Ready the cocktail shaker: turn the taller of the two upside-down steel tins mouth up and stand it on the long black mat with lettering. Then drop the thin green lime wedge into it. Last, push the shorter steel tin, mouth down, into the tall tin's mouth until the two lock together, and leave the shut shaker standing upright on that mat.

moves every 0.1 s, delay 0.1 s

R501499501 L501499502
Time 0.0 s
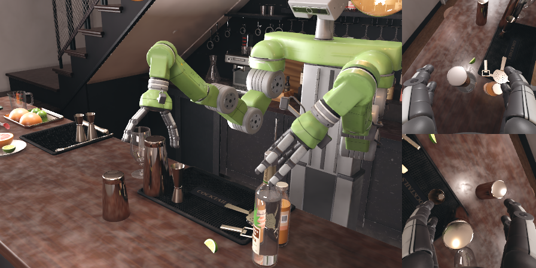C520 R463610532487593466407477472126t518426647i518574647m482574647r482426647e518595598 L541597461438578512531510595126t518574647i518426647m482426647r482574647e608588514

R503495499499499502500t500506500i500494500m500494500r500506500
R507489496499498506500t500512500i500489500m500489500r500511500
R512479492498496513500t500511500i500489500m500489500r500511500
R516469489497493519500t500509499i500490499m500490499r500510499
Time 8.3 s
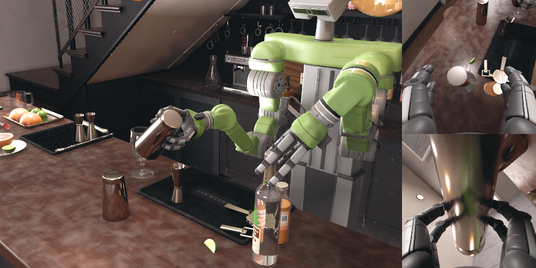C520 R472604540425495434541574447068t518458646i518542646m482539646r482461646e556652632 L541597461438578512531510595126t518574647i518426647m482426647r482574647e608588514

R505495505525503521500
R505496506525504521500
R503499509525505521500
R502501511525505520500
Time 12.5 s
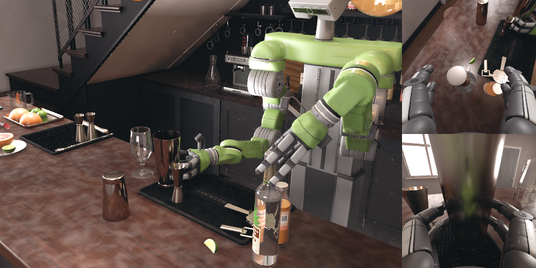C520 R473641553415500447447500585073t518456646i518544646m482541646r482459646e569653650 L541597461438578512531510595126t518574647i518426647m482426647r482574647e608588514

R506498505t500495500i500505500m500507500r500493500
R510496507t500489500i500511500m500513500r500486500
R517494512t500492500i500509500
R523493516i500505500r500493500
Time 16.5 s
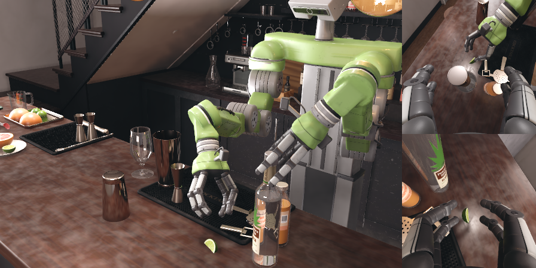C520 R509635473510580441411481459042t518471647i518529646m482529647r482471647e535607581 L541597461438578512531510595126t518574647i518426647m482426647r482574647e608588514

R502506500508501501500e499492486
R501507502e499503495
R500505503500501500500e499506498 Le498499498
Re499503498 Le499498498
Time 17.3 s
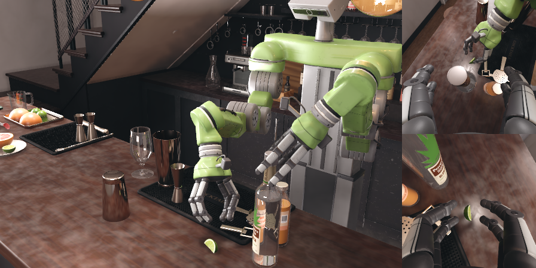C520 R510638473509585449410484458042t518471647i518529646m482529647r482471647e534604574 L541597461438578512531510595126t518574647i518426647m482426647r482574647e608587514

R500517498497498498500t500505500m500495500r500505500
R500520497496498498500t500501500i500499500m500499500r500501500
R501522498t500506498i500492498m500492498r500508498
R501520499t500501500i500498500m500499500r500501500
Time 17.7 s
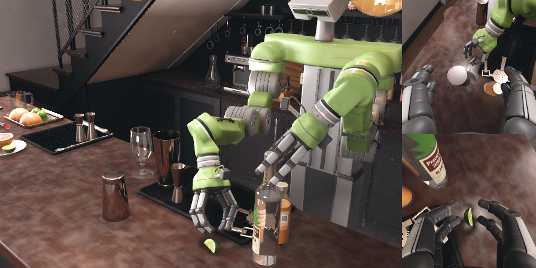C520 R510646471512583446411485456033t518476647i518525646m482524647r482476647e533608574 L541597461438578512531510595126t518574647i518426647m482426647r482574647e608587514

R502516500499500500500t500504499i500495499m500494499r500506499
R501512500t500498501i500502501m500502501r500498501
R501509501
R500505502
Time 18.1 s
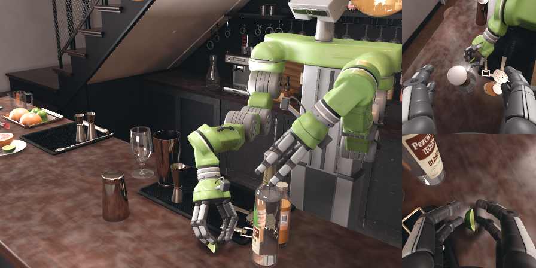C520 R511653470512583445411485456027t518478646i518522646m482521646r482479646e534612574 L541597461438578512531510595126t518574647i518426647m482426647r482574647e608587514

hold
Rr500498500
hold
Rr500497501
Rt500503500i500498500m500497500r500501501
Rt500505500i500495500m500495500r500503501
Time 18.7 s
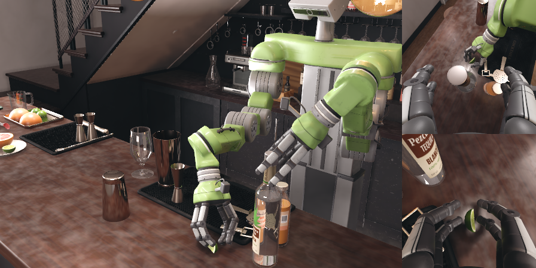C520 R511653470512583445411484457030t518477647i518523646m482523647r482478646e534613575 L541597461438578512531510595126t518574647i518426647m482426647r482574647e608587514

Rt500505500m500495500r500504500
Rt500505500i500495500m500495500r500505500
Rt500505500i500495500m500495500r500505500
Rt500505500i500495500m500495500r500504500
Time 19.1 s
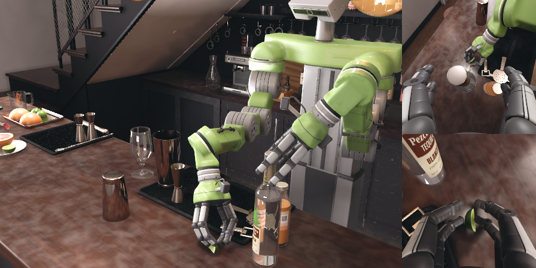C520 R511653470512583445411485457018t518484647i518518646m482517647r482483646e534613575 L541597461438578512531510595126t518574647i518426647m482426647r482574647e608587514

Rt500505500i500495500m500495500r500504500
Rt500505500i500495500m500495500r500504500
Rt500505500i500495500m500499500r500504501
Rt500505500i500495500r500499500
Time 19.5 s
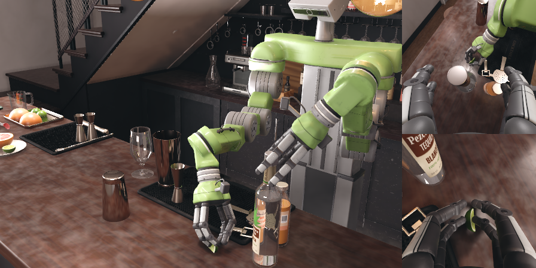C520 R511653470512583445411485457006t518490647i518512647m482513647r482486647e534613575 L541597461438578512531510595126t518574647i518426647m482426647r482574647e608587514

Rt500505500i500495500
Ri500495500
Rt500502499i500497499m500495498r500504499
Rt500504498i500494497m500491497r500508498
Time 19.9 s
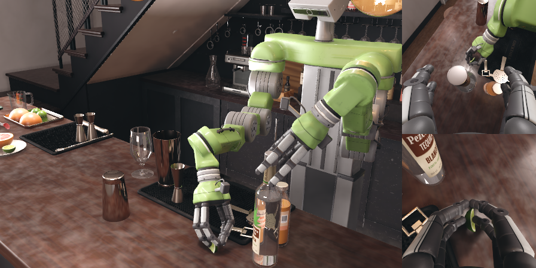C520 R511654470512583445411485457000t518494647i518508647m482513647r482486646e534613575 L541597461438578512531510595126t518574647i518426647m482426647r482574647e608587514

Rt500503498i500496497m500493498r500506499
Rm500494498
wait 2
R500496502t500502499
R499490502
R496481504498502500500
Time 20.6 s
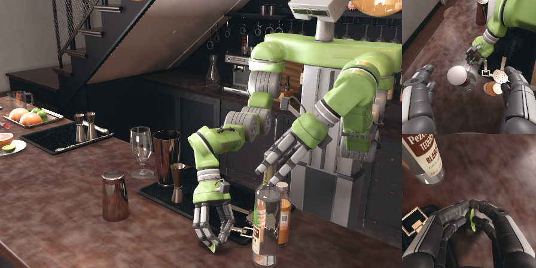C520 R511653470512583445411485456000t518495646i518508646m482512647r482487647e534613575 L541597461438578512531510595126t518574647i518426647m482426647r482574647e608587514

R492474508497504500500
R486469517496507500500
R480465524494510500500
R477466531493512499500
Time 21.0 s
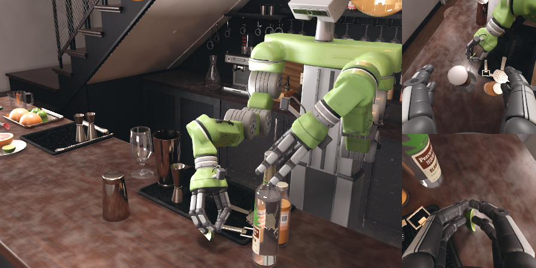C520 R507644472509581442409483462000t518495646i518507646m482512647r482487647e533612578 L541597461438578512531510595126t518574647i518426647m482426647r482574647e608587514

R477468534494513499500
R477470537495513499500
R478470538495513498500
R478472539495513497500
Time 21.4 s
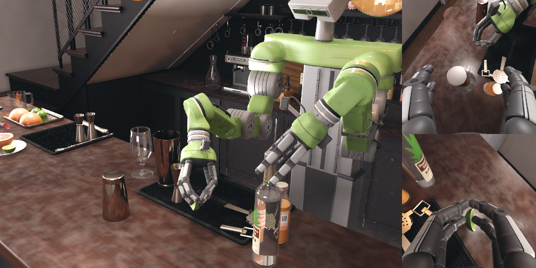C520 R497630486498575434404481481000t518495646i518507646m482512647r482487647e533615589 L541597461438578512531510595126t518574647i518426647m482426647r482574647e608587514

R479473540495513498500
R480473541496513498500
R480474541496513497500
R479475542496513496500
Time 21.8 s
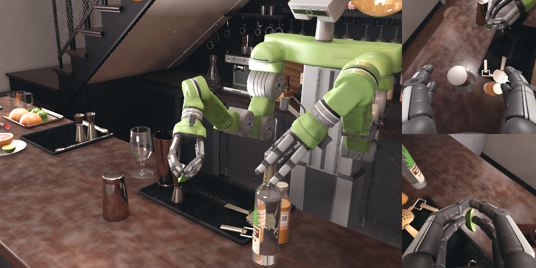C520 R488618502487570430401483501000t518495646i518507646m482512647r482487647e534616599 L541597461438578512531510595126t518574647i518426647m482426647r482574647e608587514

R479476542496513496500
R480478544497513497500
R481480545497514497500
R484482547497514496500
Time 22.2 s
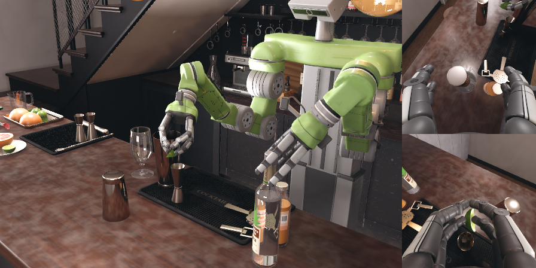C520 R479608519477566429403489521000t518495646i518507646m482512647r482487647e534615608 L541597461438578512531510595126t518574647i518426647m482426647r482574647e608587514

R488485548497514496500
R491491549497514496500
R493496548498513496500
R496502540499511496500
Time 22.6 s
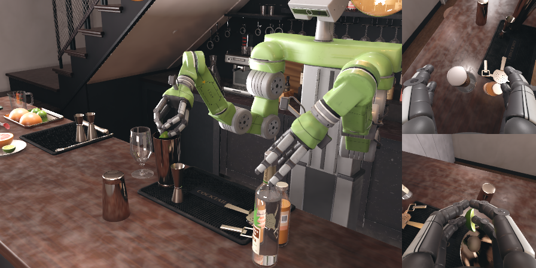C520 R473602539466564431409496541000t518495646i518507646m482512647r482487647e532621615 L541597461438578512531510595126t518574647i518426647m482426647r482574647e608587514

R499506529499508497500
R500510516
R500510506
R500506501
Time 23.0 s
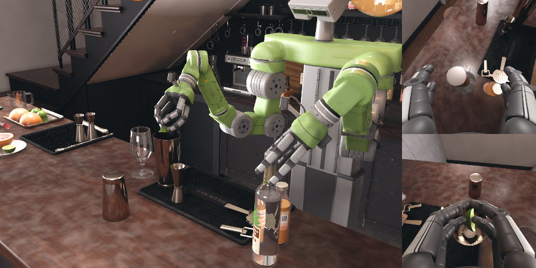C520 R472604551461564434414500551000t518495646i518507646m482512647r482487647e534626620 L541597461438578512531510595126t518574647i518426647m482426647r482574647e608587514

hold
Rt500502499
hold
Rt500501499i500497499
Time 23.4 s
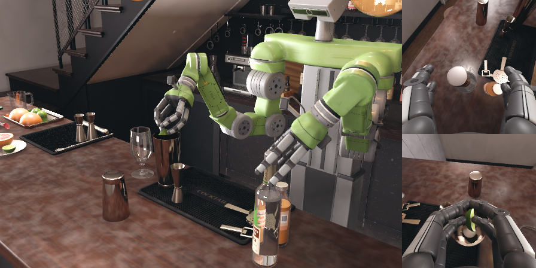C520 R472606551461564434414500551000t518494646i518507646m482512647r482487647e534627620 L541597461438578512531510595126t518574647i518426647m482426647r482574647e608587514

Rt500490502i500509502m500506501r500494501
R501498502t500469503i500530503m500526502r500475502e497501496
R500497501t500461502i500544501m500539500r500462500e494502495 Le499499498
R500497501t500464499i500537499m500535499r500466499
R500496501t500479498
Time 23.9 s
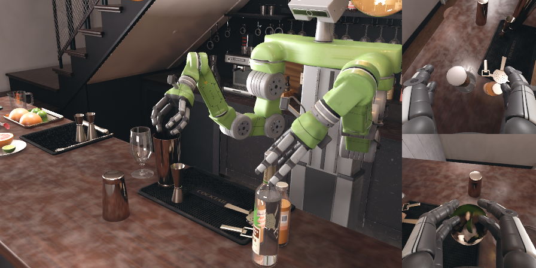C520 R472605552461564434414500551049t518467649i518532649m482533649r482466649e533627620 L541597461438578512531510595126t518574647i518426647m482426647r482574647e608587514

R501495502500501500500t500490497i500509498m500509498
Rt500497499
hold
hold
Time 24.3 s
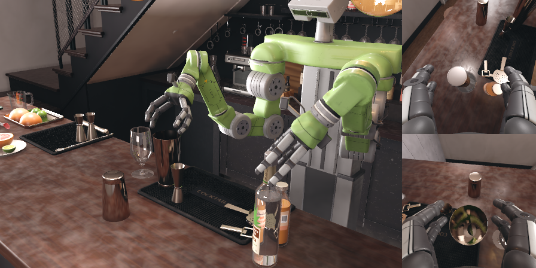C520 R472604552460564434414500552091t518446647i518553647m482554647r482446647e533626619 L541597461438578512531510595126t518574647i518426647m482426647r482574647e608587514

hold
R500496500
R498492497
R492489488500505500500
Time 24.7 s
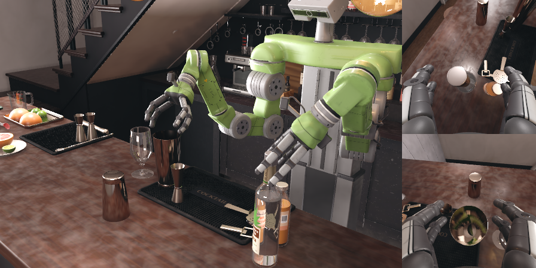C520 R472603551460564434414500552092t518446647i518554647m482554646r482446647e532626619 L541597461438578512531510595126t518574647i518426647m482426647r482574647e608587514

R486490479501510499500
R483496471501514499500
R482502468500517499500
R483507468499518500500
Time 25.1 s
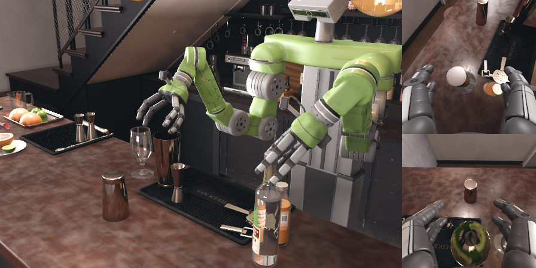C520 R465600542452566442423501564092t518446647i518554646m482554646r482446647e529621611 L541597461438578512531510595126t518574647i518426647m482426647r482574647e608587514

R484510469499519501500
R485512470500519502500
R486514471499518503500
R487516473499518504500
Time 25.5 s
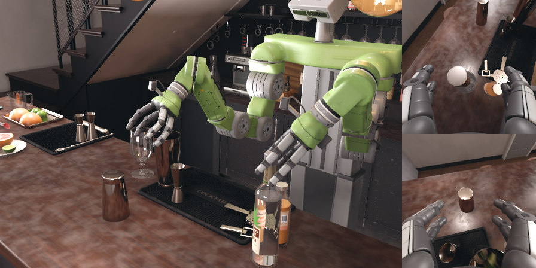C520 R457605528439566457443500582092t518446647i518554646m482554646r482446647e529619599 L541597461438578512531510595126t518574647i518426647m482426647r482574647e608587514

R488519474499518504500
R490521476498517505500
R492523479497516505500
R495522484498514505500
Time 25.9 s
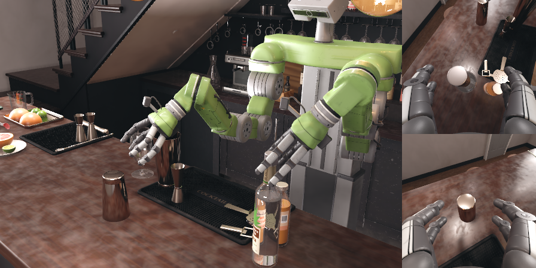C520 R452613518427562473465499594092t518446647i518554646m482554646r482446647e531619589 L541597461438578512531510595126t518574647i518426647m482426647r482574647e608587514

R497518488498511505500
R498512492498508504500
R499507496499505502500
hold
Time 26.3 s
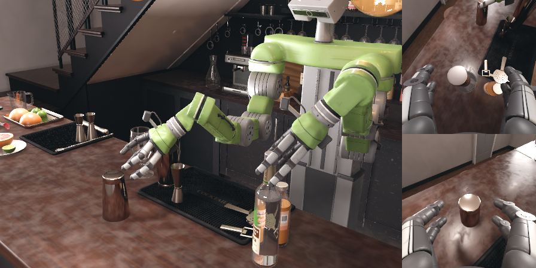C520 R450620513420558483480500598092t518446647i518554646m482554646r482446647e532620584 L541597461438578512531510595126t518574647i518426647m482426647r482574647e608587514

R500501501
hold
hold
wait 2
R497505502t500507500i500495500m500494500r500504500
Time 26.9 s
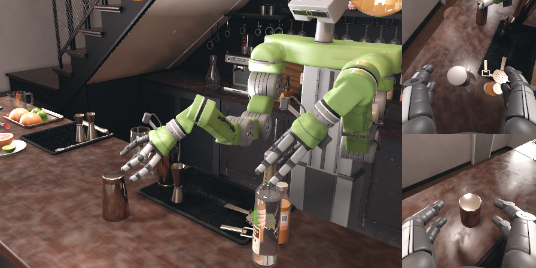C520 R450621512420558484480500598092t518446647i518554646m482554646r482446647e532620583 L541597461438578512531510595126t518574647i518426647m482426647r482574647e608587514

R492511501
R486520500499500501500i500495500m500494500r500504500
R482526499t500501500i500497500r500504500
R482528500
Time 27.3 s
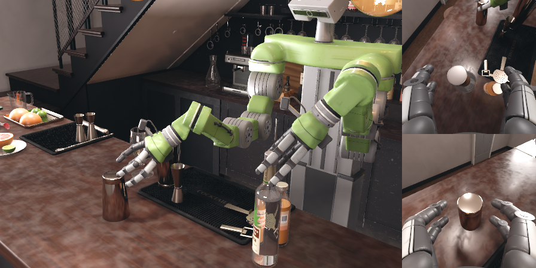C520 R446627512420557484481500598080t518453647i518549646m482548646r482450647e531622584 L541597461438578512531510595126t518574647i518426647m482426647r482574647e608587514

R485522500t500498500r500500499
R490515500t500501500i500493500m500493500r500506500
R494509501t500500499i500499500m500499500r500501500
Rt500502500i500496500m500497500r500504500
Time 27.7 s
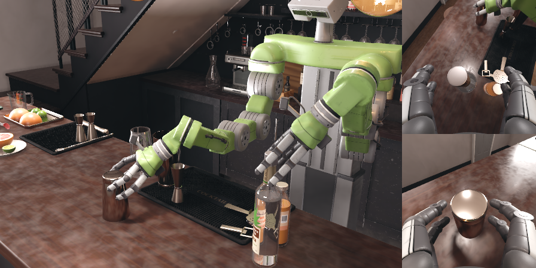C520 R440635511419557484481500598077t518452647i518545646m482544646r482454646e529624584 L541597461438578512531510595126t518574647i518426647m482426647r482574647e608587514

Ri500503500m500503500r500499500
Ri500502500
hold
Rt500502500i500497500m500496500r500503500
Rt500505500i500495500m500495500r500505500
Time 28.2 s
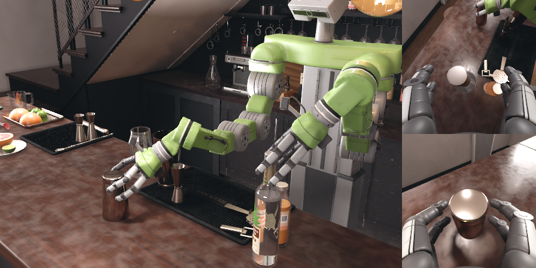C520 R439636511419557484480500598077t518454647i518546646m482546646r482454647e528625584 L541597461438578512531510595126t518574647i518426647m482426647r482574647e608587514

Ri500495500m500495500r500505500
Rt500504500i500495500m500495500r500505500
Rt500505500i500495500m500495500r500505500
Rt500505500i500495500m500495500r500505500
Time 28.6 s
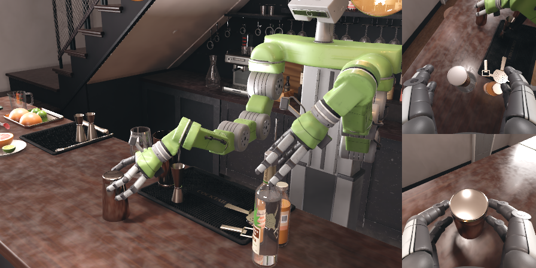C520 R439636511419557484480500598066t518459647i518541646m482540646r482460647e528625584 L541597461438578512531510595126t518574647i518426647m482426647r482574647e608587514

Rt500505500i500495500m500495500r500505500
Rt500505500i500495500m500500501r500505500
Rt500505500i500495500m500501500r500499500
Rt500501500i500499500m500498500r500501500
Rt500511498i500483497m500481497r500517497
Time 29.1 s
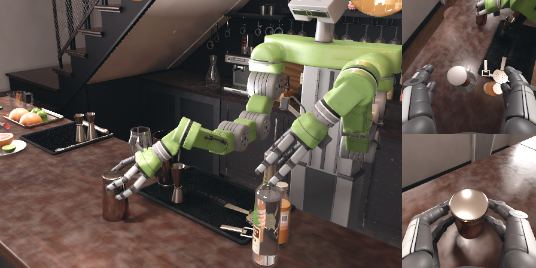C520 R440636511419557484480500598055t518465647i518536647m482539647r482462647e528625584 L541597461438578512531510595126t518574647i518426647m482426647r482574647e608587514

Rt500522493i500468490m500465490r500533490
Rt500530489i500458483m500456484r500543484
Ri500459484m500458484
Rt500528490i500460484
hold
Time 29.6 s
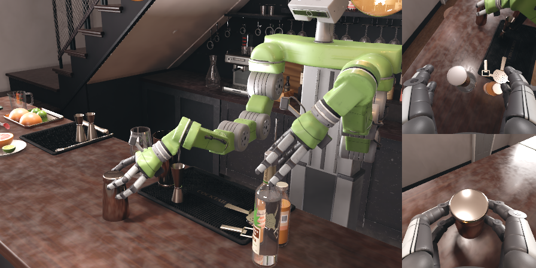C520 R440636511420557484480500598050t519467646i518533646m482536646r482465646e528625584 L541597461438578512531510595126t518574647i518426647m482426647r482574647e608587514

Rr500541485
R500499501
R500493501
R501484502
R504470506
R507458510500499500500
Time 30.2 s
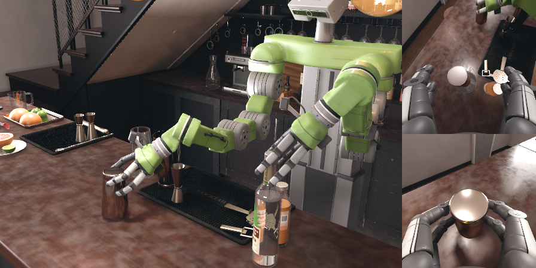C520 R440632511420557484480500598050t519468646i518533646m482536646r482465646e528623584 L541597461438578512531510595126t518574647i518426647m482426647r482574647e608587514

R510452513500498500500
R512451516500498500500
R514453518500497500500
R515454520500497500500
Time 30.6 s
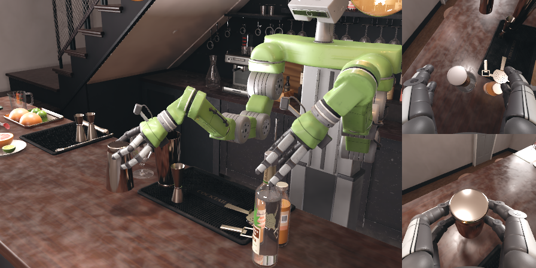C520 R444613516420557482478500597050t519468646i518533646m482536646r482465646e529618585 L541597461438578512531510595126t518574647i518426647m482426647r482574647e608587515

R516455522500496499500
R517456523500496499500
R519458525500496500500
R521462528500495501500
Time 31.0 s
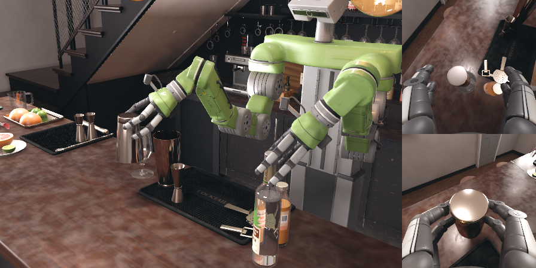C520 R451594525421557477472500596050t519468646i518533646m482536646r482465646e530612587 L541597461438578512531510595126t518574647i518426647m482426647r482574647e608587514

R525469532500495502500
R529476536500495502500
R532487538499496503500
R533496538498497504500
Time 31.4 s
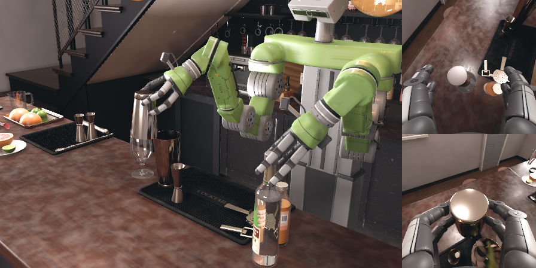C520 R462582538421554470464500593050t519468646i518533646m482536646r482465646e534611593 L541597461438578512531510595126t518574647i518426647m482426647r482574647e608587514

R531502536498497506500
R527505532498498507500
R521507525497499507500
R515507518497499505500
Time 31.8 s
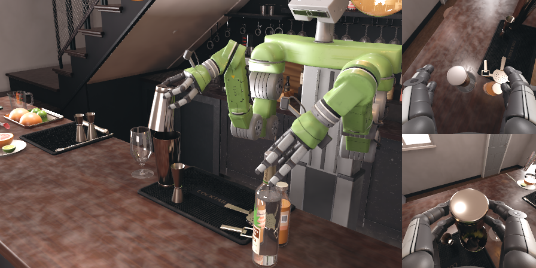C520 R475583551418545465460500592050t519468646i518533646m482536646r482465646e542622603 L541597461438578512531510595126t518574647i518426647m482426647r482574647e608587514

R507508510499499503500
R502509504500500501500
hold
hold
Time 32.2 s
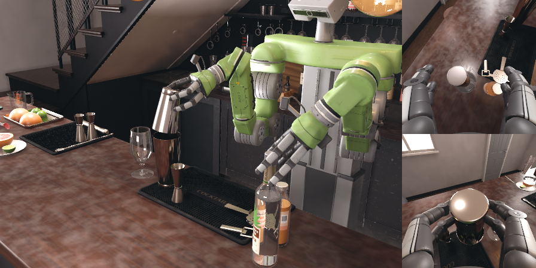C520 R477586555416540463459500591050t519468646i518533646m482536646r482465646e546629608 L541597461438578512531510595126t518574647i518426647m482426647r482574647e608587514

hold
hold
R501501502
R500503502
R500505502
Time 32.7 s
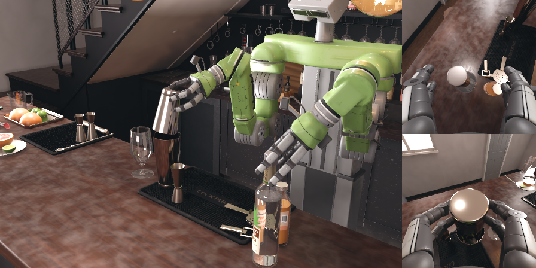C520 R477586555416541463460500591050t519468646i518533646m482536646r482465646e546630608 L541597461438578512531510595126t518574647i518426647m482426647r482574647e608587514

R501505502e499505499
R502505503
R503504503
R505502503
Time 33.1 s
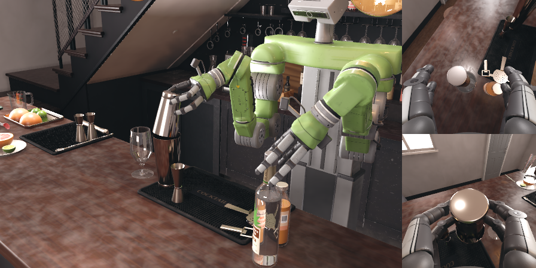C520 R477589555416541463460500591050t519468646i518533646m482536646r482465646e546632609 L541598461438578512531510595126t518574647i518426647m482426647r482574647e608588514

R506501504
R504500504500500499500
R501501502501500498500
R498502500502500496500
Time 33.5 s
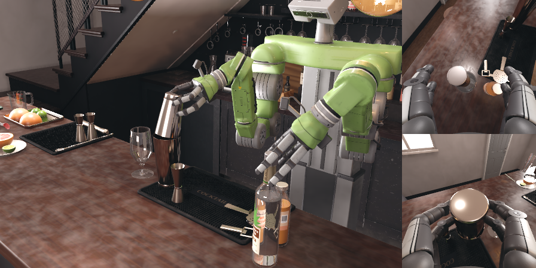C520 R479589556417541463459500591050t519468646i518533646m482536646r482465646e547633609 L541597461438578512531510595126t518574647i518426647m482426647r482574647e608587514

R496503500502500495500
R495502500502500495500
R496501499502500494500
R496500499502500494500
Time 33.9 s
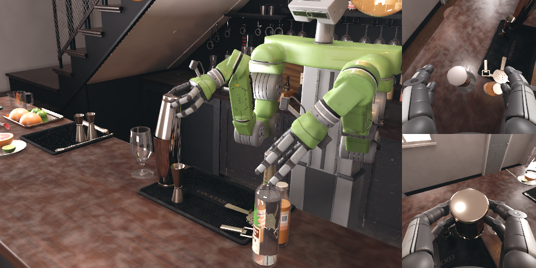C520 R478591555419547464459500591050t519468646i518533646m482536646r482465646e545630609 L541597461438578512531510595126t518574647i518426647m482426647r482574647e608587514

R496500500502500495500
R495500500502500495500
R495500499502500495500
R495500499502500496500
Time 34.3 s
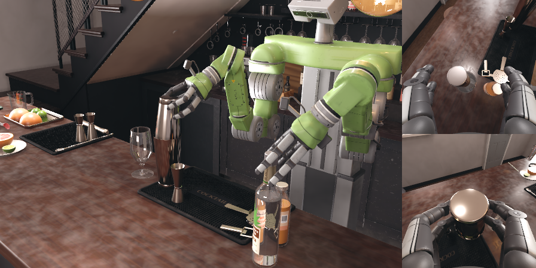C520 R476592554424555466460500591050t519468646i518533646m482536646r482465646e543625608 L541597461438578512531510595126t518574647i518426647m482426647r482574647e608587514

R497501500501500497500
R499503501
R500504502
R500506502
